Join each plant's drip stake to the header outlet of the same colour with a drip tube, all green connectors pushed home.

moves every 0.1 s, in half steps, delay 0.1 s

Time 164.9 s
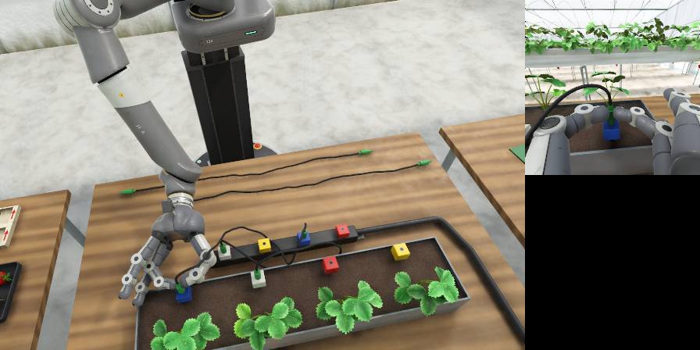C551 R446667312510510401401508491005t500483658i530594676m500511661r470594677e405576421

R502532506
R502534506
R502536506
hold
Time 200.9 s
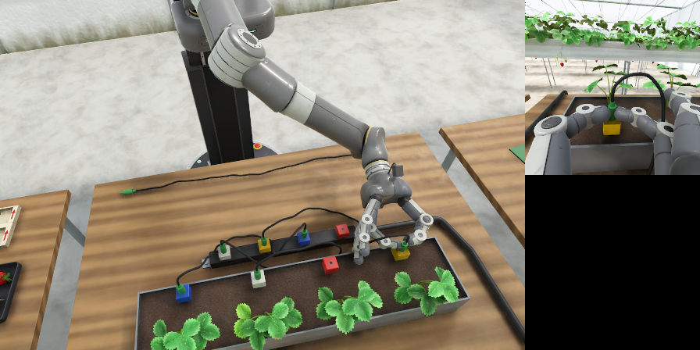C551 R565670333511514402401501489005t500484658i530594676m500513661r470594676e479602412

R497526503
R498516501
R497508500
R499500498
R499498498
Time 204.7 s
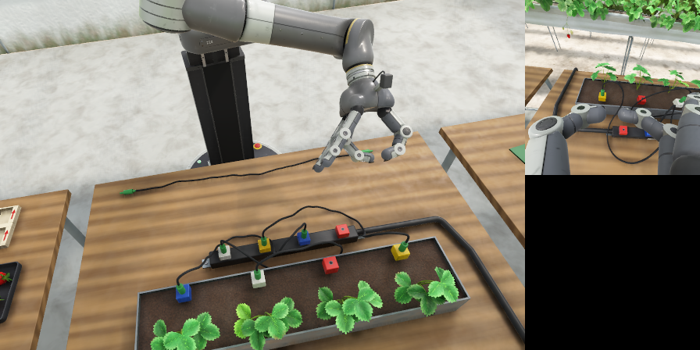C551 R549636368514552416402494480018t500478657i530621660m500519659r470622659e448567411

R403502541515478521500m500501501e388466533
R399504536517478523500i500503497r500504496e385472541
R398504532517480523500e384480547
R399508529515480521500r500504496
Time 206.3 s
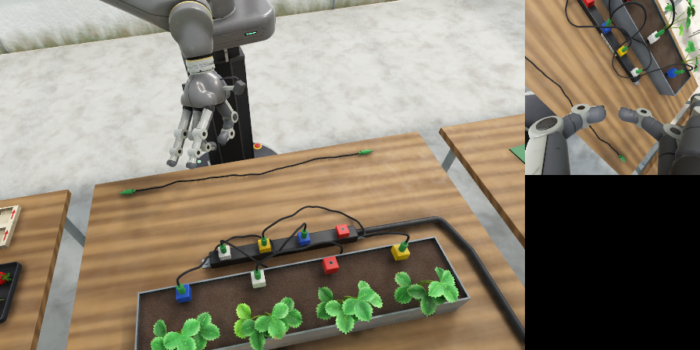C551 R461647391509591459452467418018t500478658i530624657m500520660r470622660e371558465

R402526508515478521500e482504544
R402526508514480522500e486504536
R402528508515480524500e488508526
R402528508515480524500e490504525
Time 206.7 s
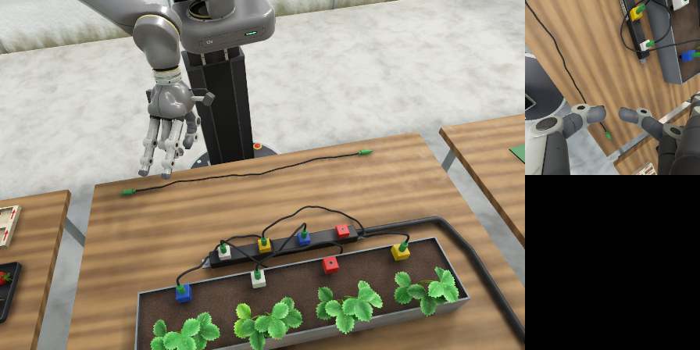C551 R438653393500595470472471409018t500478658i530624657m500520660r470622660e366560476

R403530507515480521500e493506519
R405532506515480521500e493508514
R406536507514480522500e495514507
R407540506514478522500e494514505
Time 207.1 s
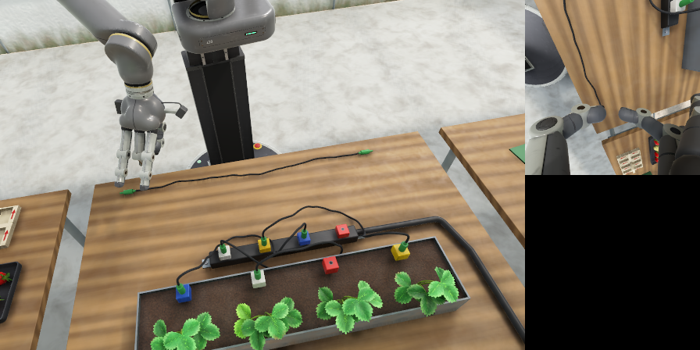C551 R416660395489597480491479403018t500478658i530624657m500520660r470622660e363562481

R410544506514478522500e496520498
R417556505513480521500e495530494
R430568505513484518500e494538487
R452578502509488513500e494548481
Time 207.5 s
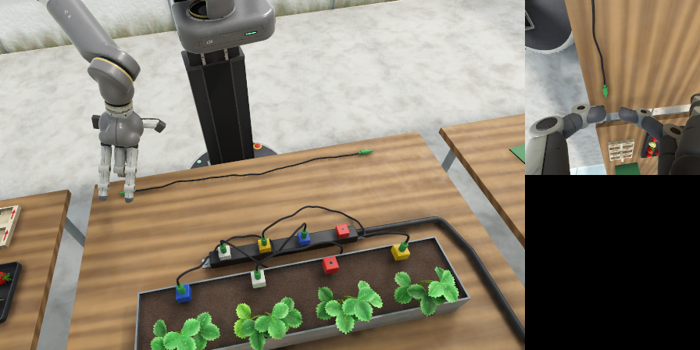C551 R396670397476596488510490401018t500478658i530624657m500520660r470622660e361568482

R476580500502494509500e494552484
R492568499500498506500e497548484
R500550500e498538489
R503526500
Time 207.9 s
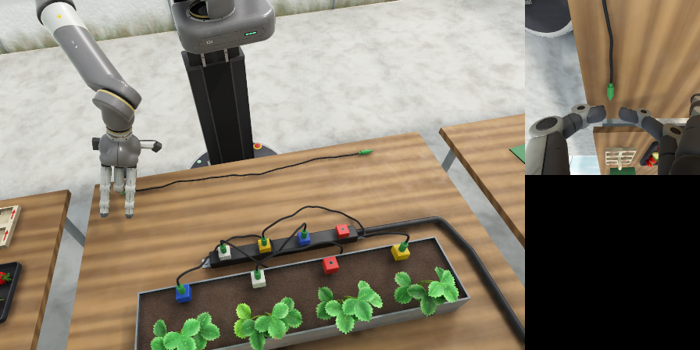C551 R388687397470595491516495401018t500478658i530624657m500520660r470622660e360578478

hold
hold
hold
R503516500
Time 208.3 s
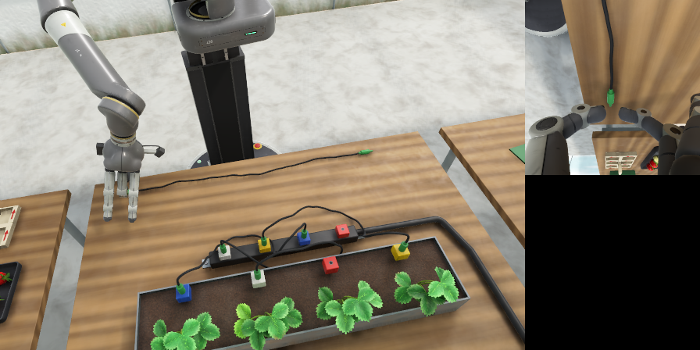C551 R389690397470595490516495401018t500478658i530624657m500520660r470622660e360581478

R506532500500498497500
R506538500e497530500
R503534500e499530498
R503526500e499522498
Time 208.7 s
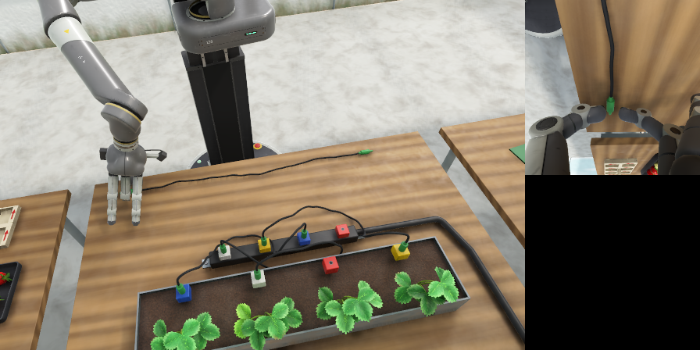C551 R389696397471595490517495402018t500478658i530624657m500520660r470622660e360585477

R500516500e498514501
R500508500
hold
Rt500504501m500495500r500503497
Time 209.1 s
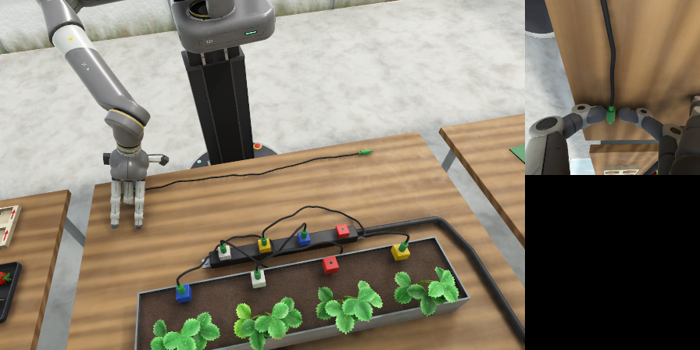C551 R390699397471595490517495402018t500479657i530624657m500520660r470622660e360588477

hold
Rm500495500
Rt500503500m500495500
Rt500498500m500499500
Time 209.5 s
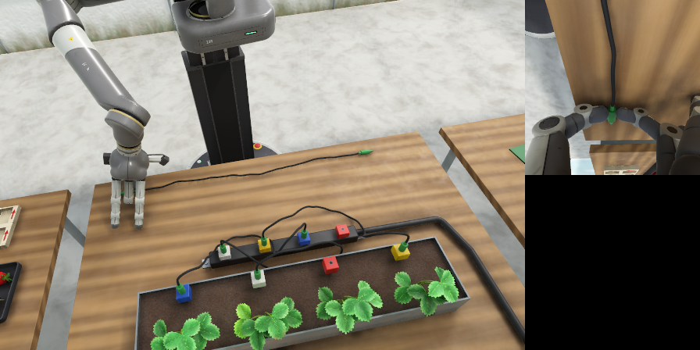C551 R390699397471595490517495402010t500482657i530624657m500515660r470621660e360588477

Rt500505497i500497503m500489494r500502498
Rt500512492i500493506m500479485r500498501
Rt500518489i500493506m500472479r500495504
R501496502i500492506m500474481r500494505
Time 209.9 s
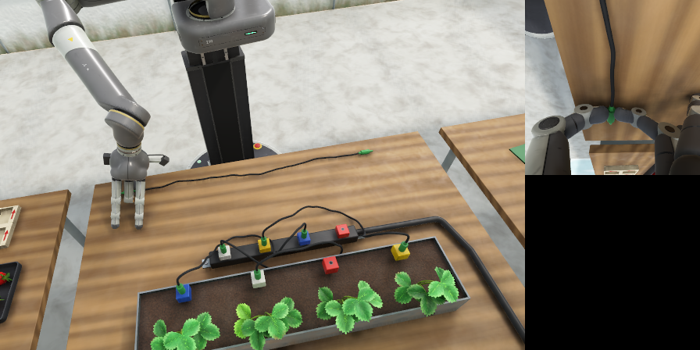C551 R390700397471595490517495402007t500482657i530623659m500512659r470619662e360589477

R504486502t500519489i500492506m500472480r500495504
R507472502i500492506r500496503
R508462501t500517490i500492505m500473482e503472497
R508458501t500514492i500492505m500477486r500496503e503472500
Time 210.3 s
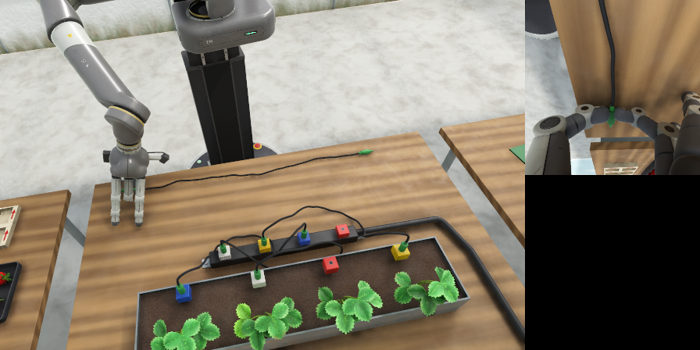C551 R390696397471595490517495402005t500484657i530615665m500512659r470611668e360586477

R508464501t500510495i500492505m500482490r500495503e501474502
R504476502t500508496i500492505m500486493e501480502
R503490500i500492505r500499501
Ri500491504m500486492r500498501
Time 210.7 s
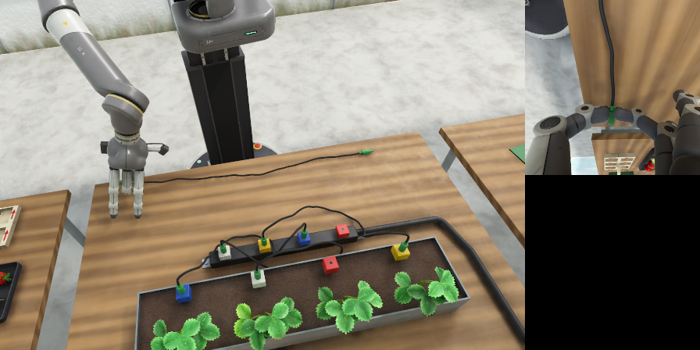C551 R392689398471595490517495402006t500483657i530605671m500512660r470605672e360580477

hold
Ri500494502r500499500
Rr500499500
Rr500498501e503488495
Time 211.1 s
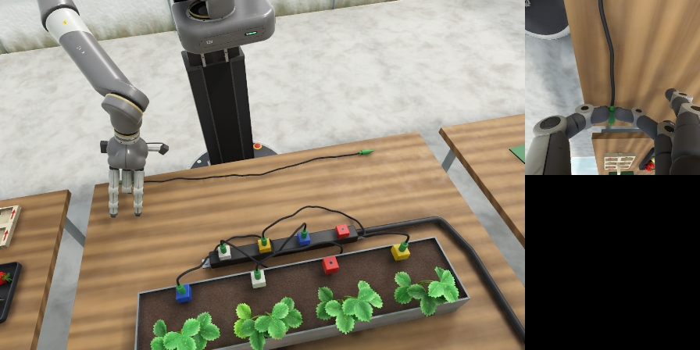C551 R392689398471595490517495402006t500483657i530596675m500512660r470603673e360580477

Rr500496502e511464482
Re514448480
Re519444476
Rr500497501e523444472
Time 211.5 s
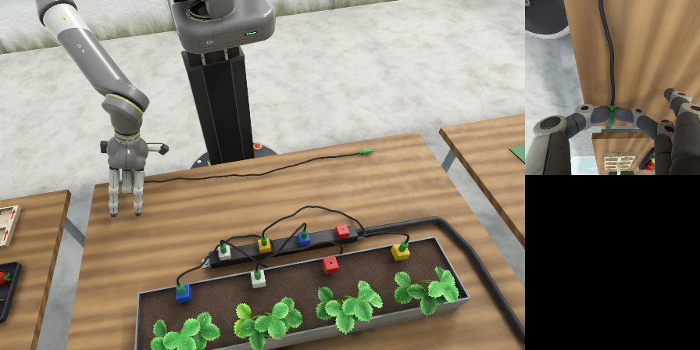C551 R392689398471595490517495402006t500483657i530594676m500512660r470600674e362573474

Re525446474
Rr500497501e526448475
Rr500497501e527450477
Re530454474
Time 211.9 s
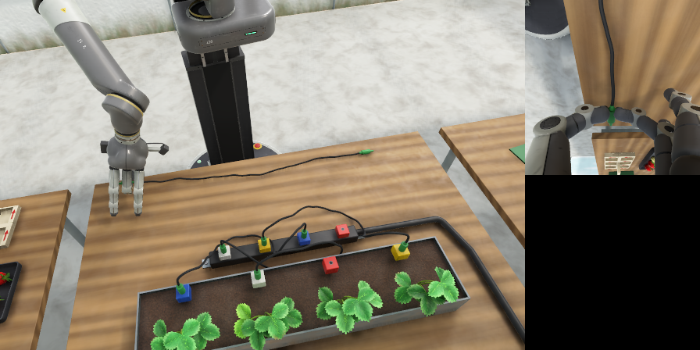C551 R392689398471595490517495402006t500483657i530594676m500512660r470597676e368561468

Re532454473
Re535456473
R500498500500500500500t500509495m500485491e536460474
Rt500508495m500486492e536462474
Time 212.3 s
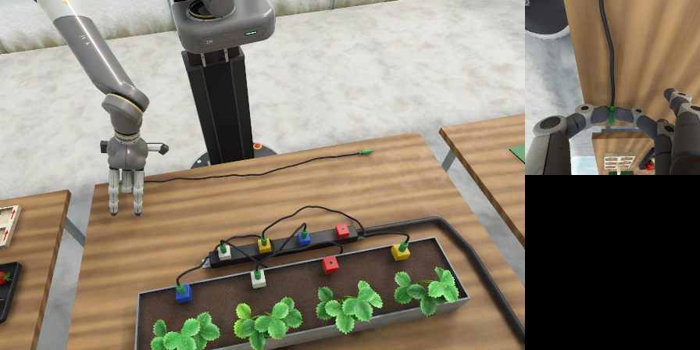C551 R392689398471595490517495402006t500483657i530594676m500512660r470594676e375551462

R501496502e534464476
R508480501499500498500e529464491
R520460499496502495500e520460511
R534442497492508488500e515452532
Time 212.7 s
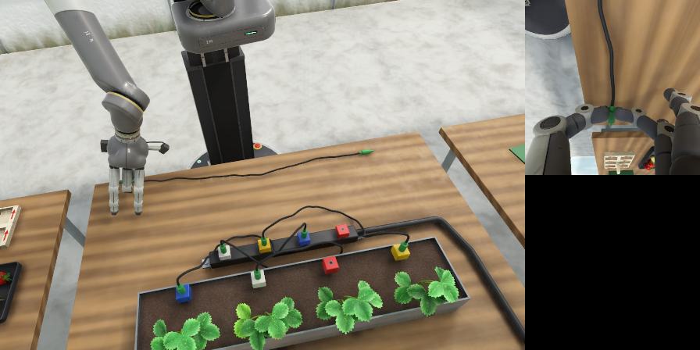C551 R393687398471595489517494402006t500483657i530594676m500512660r470594676e383543458

R546434492489514481500e511452543
R554434486486516478500t500509495m500485491e509456547
R557440480482518476500t500511494i500501500m500482489e507464544
R561446476481518474500t500513492m500479486e503472540
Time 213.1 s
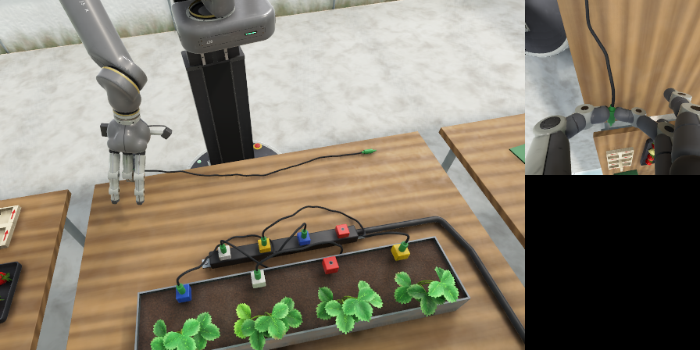C551 R403673396482597483507484401006t500483657i530594676m500512660r470594676e386532466

R564448474482518473500t500515491m500476484
R566454472482518473500t500517489m500473481
R568458468482518473500t500518488m500471479
R569460467481516474500
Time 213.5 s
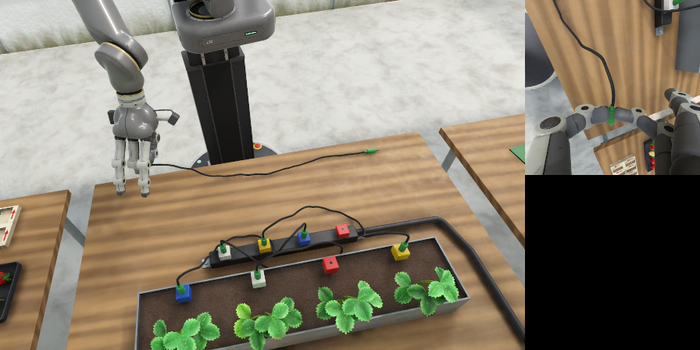C551 R417662390497596471489471405006t500484657i530595676m500512660r470594676e387526473

R569462467481516474500e507490508
R570466468482518473500e507494502
R571470466482518473500e506496495
R571472466481516474500e492512491
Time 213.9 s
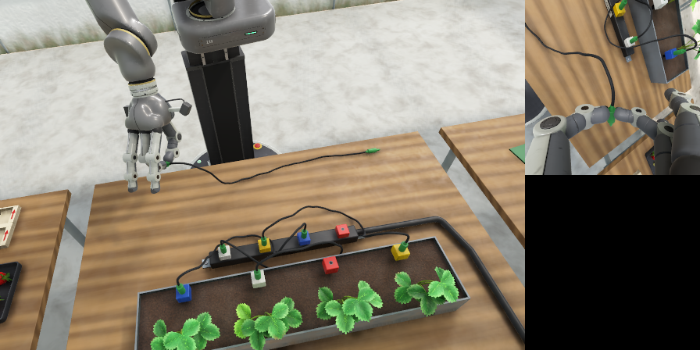C551 R433653382510590458470462413006t500484657i530595676m500512660r470594676e390523474

R571476466482516476500e464540492
R571478466482518476500e440572488
R571478463481518474500e432594482
R572478462479518473500e434608472
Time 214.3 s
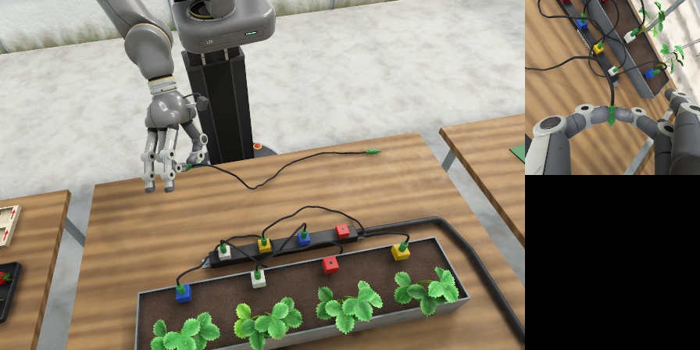C551 R449647374519581444451459423006t500484657i530595676m500512660r470594676e384531471

R575480462479518473500e445618460
R575482462481518474500e461624449
R575486462481518474500
R577490460481518474500
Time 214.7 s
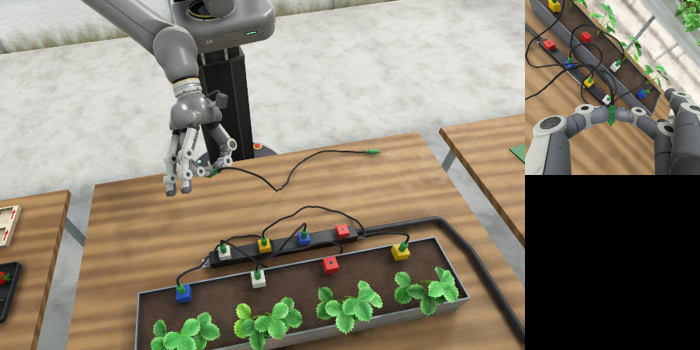C551 R466642365525567431434460437006t500484657i530595676m500512660r470594676e373555463

R580492461481518474500e508626430
R580494461481518474500
R577498460481518474500
R577502460481518474500e553626433
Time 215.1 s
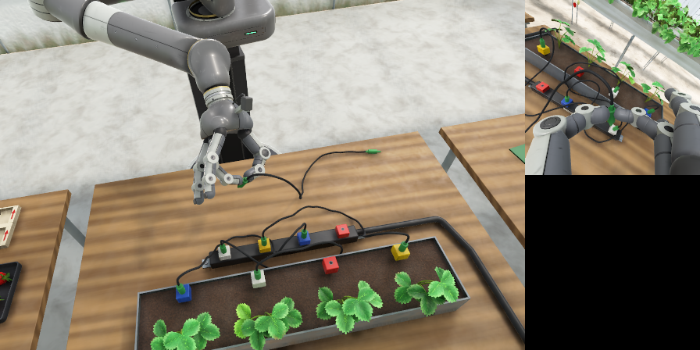C551 R483639356527552419419467452006t500484657i530595676m500512660r470594676e375581447

R578504459481518474500
R580506458479518476500
R578510456479518476500
R576516456481518474500
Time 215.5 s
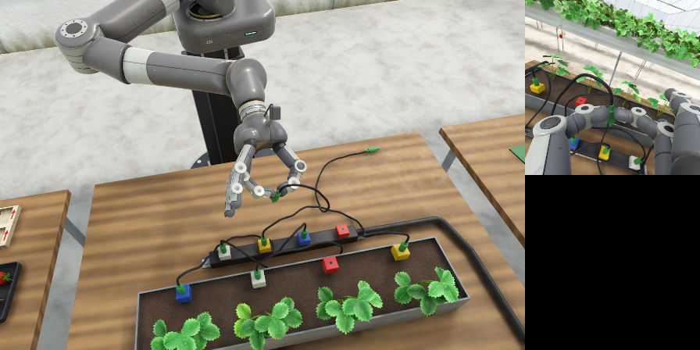C551 R500639346523534409408478469006t500484657i530595676m500512660r470594676e389606433

R574520455482518476500e596566455
R575530452483518477500e603522445
R573538447482516479500e608508447
R558550450487510485500e588502461
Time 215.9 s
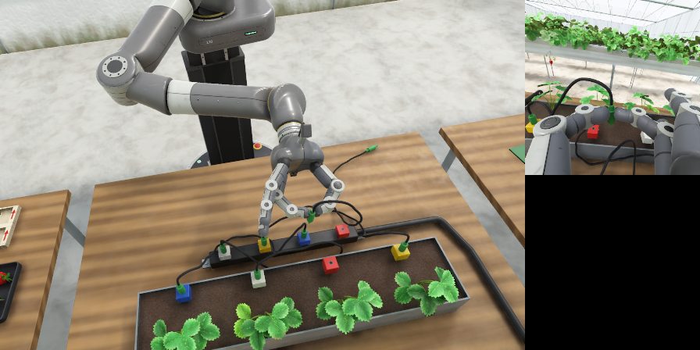C551 R517643336515519403402493484006t500484657i530595676m500512660r470594676e410620422

R536564459495504494500e565508478
R516560473e538512491
R505550488498500501500e520514499
R502532496t500519488i500499501m500470479
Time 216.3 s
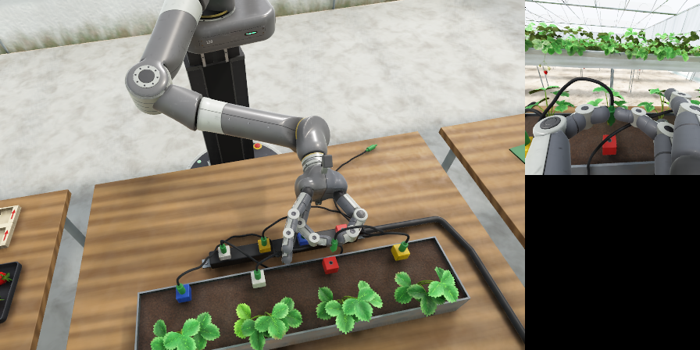C551 R526655327510511401401500490006t500484657i530595676m500512660r470594676e425622417

R499514498t500516491i500496502m500475483r500497501
R499506498t500513493i500493503m500479487r500493503
Rt500510495i500495502m500484491r500495502
R500500500i500499500r500499500
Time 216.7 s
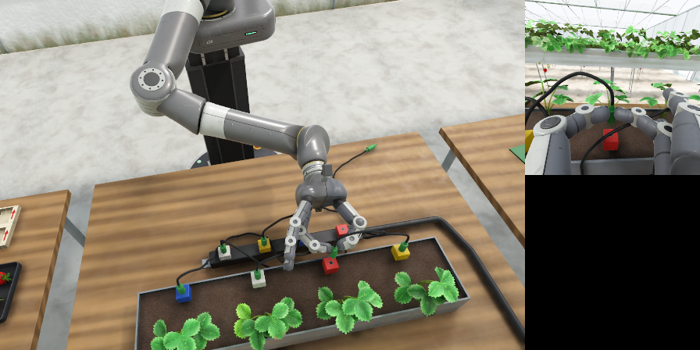C551 R526659326510511401401499489005t500484658i530592678m500512660r470592677e427624417

Ri500503499r500503499
hold
R498506501502500499500i500503499r500503499
R500512503
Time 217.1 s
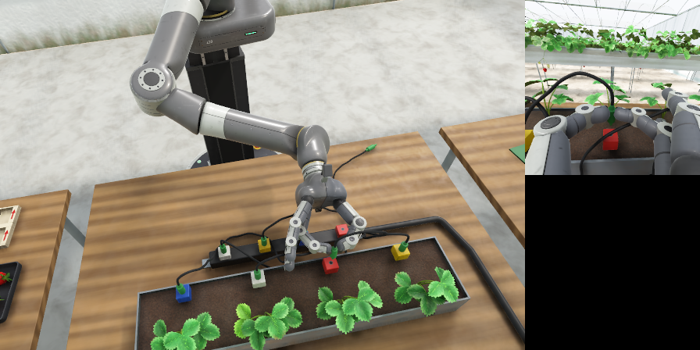C551 R526659326510511401401499489006t500484658i530592677m500512660r470592677e427624417

R500516503
R498516501e505494496
R500514500e506490495
R500512500
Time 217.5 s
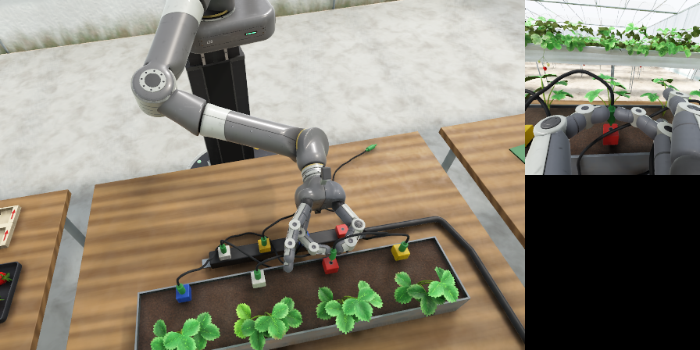C551 R526662327511511401401500489006t500484658i530593677m500512660r470593677e427624417

R500514500
R500514500
R500512500i500501499m500483490r500501499
R500510500t500513493m500479487
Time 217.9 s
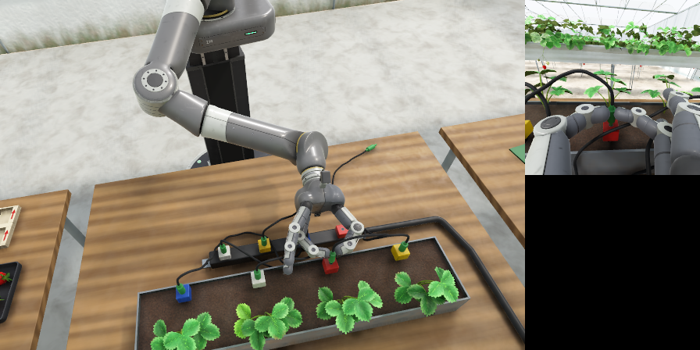C551 R526665327511512401401500489006t500484658i530593677m500512661r470593677e428624417

Rt500515491m500476484
Rt500517490m500474482r500501500
Rt500518488i500501500m500471479
Rt500520487m500469477
hold
R499510498
R500514497
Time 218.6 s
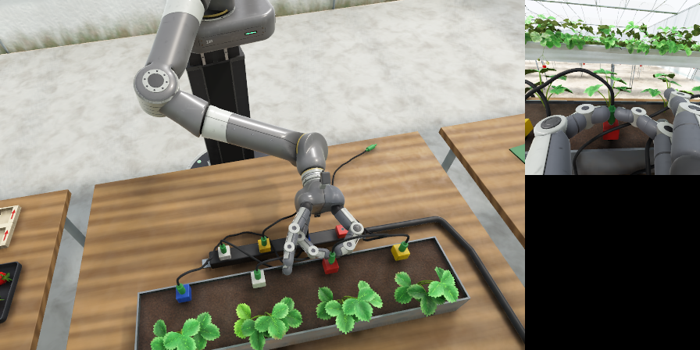C551 R526666327511511401401500489005t500484658i530595676m500513661r470595676e428624417

R500518497
R500518497e509494495
R500522500e506492495
R500526500
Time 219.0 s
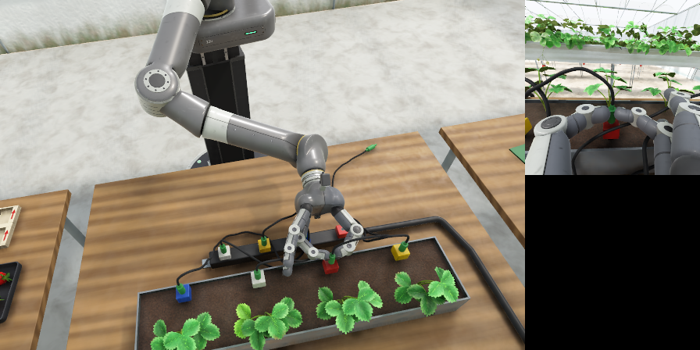C551 R526667327511511401401500489005t500484658i530594676m500513661r470595676e429624417

R500528500
R498532501
R500536503
R501534502
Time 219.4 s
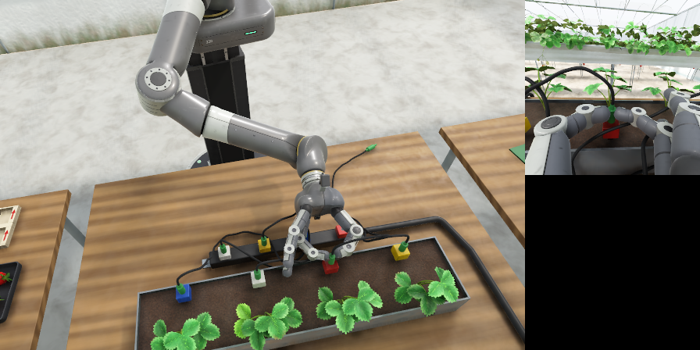C551 R526668326511511401401500489005t500484658i530594676m500512660r470595676e430623416

R500532503
hold
hold
hold
hold
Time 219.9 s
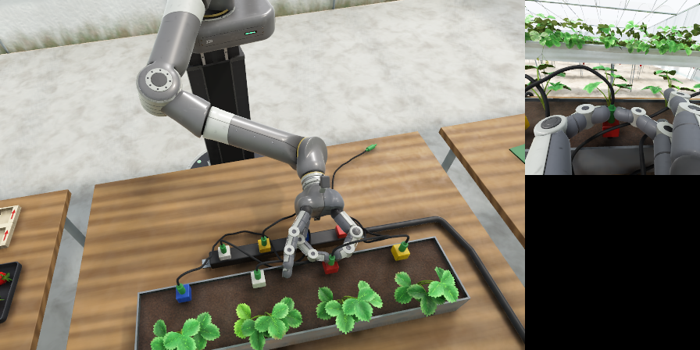C551 R526668326510511401401500490005t500484658i530594676m500512660r470595676e430624416

R500524503
R501514502
R500506500
R502498499
hold
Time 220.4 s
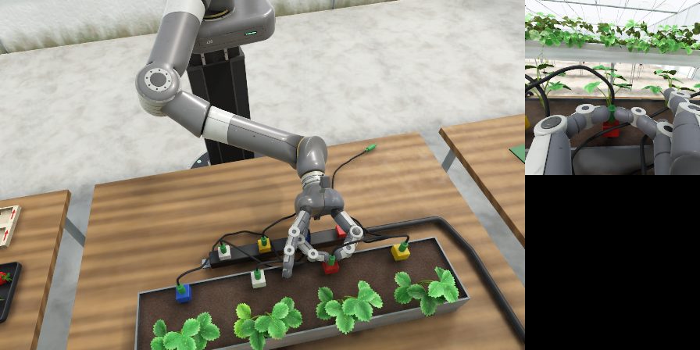C551 R526668326510512401401500489005t500484658i530594676m500512660r470595676e429623416

hold
R500500503500500500500m500469477
R498502504503500500500t500515490i500508496m500476483r500508496
Rt500502497i500519489m500494494r500517491
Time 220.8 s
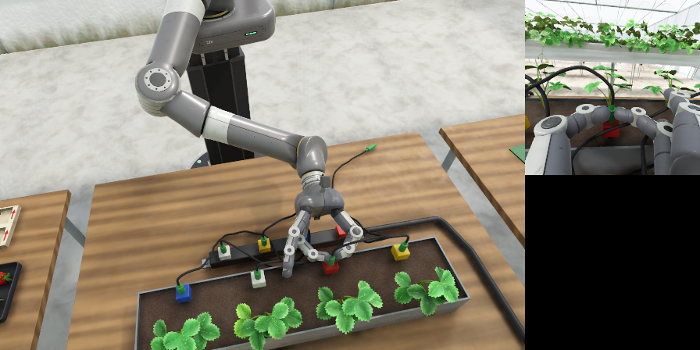C551 R526668326511512401401499489005t500484658i530594676m500512661r470595676e429623416

Rt500493500i500523486m500508499r500522487
Rt500492501i500521486m500510500r500520486
Rt500492501i500518486m500511501r500518485
R499502498t500496500i500515487m500505501r500514487
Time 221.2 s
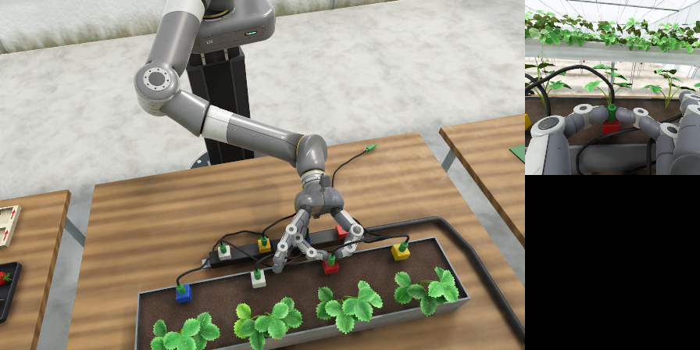C551 R526668327511513401401499489014t500480658i530616664m500517659r470617664e429623416

Ri500511490m500501500r500510490
hold
R500500503i500503497m500499500r500502498
R497498518i500501499r500501499
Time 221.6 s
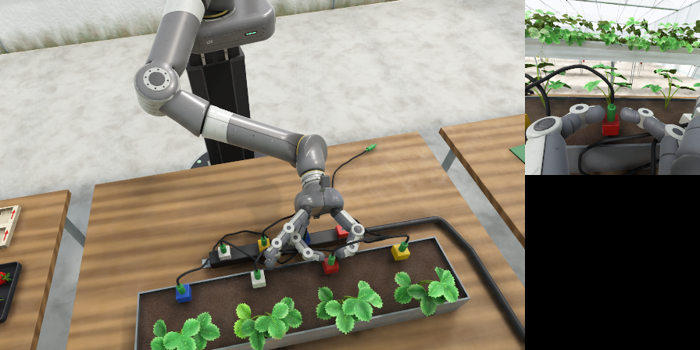C551 R526669327510514401401499489023t500476658i530630652m500522660r470629652e429623416

R496492535i500499501m500499500r500500501
R495476552t500501500i500498502r500497503e480500507
R495460562500500500500i500498502r500495505e480478499
R496442556513502502500e476460494
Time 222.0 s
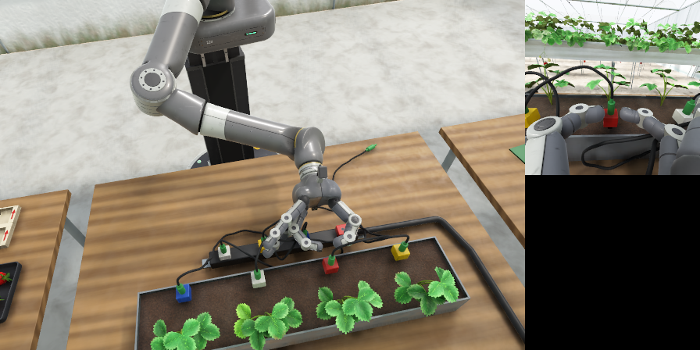C551 R525666334511514402401500489023t500476658i530628654m500522660r470629652e425623417

R495426544527502503500i500499501r500501499
R496416530531502502500i500498502r500502498
R497416521532502504500i500498502
R502428514527502503500
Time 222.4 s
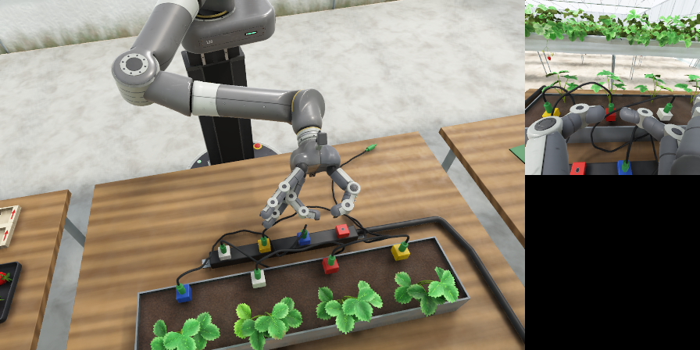C551 R523651344511529405401500489022t500476658i530626655m500521660r470623658e419613416

R501444507518500503500
R500468503508500501500
hold
hold
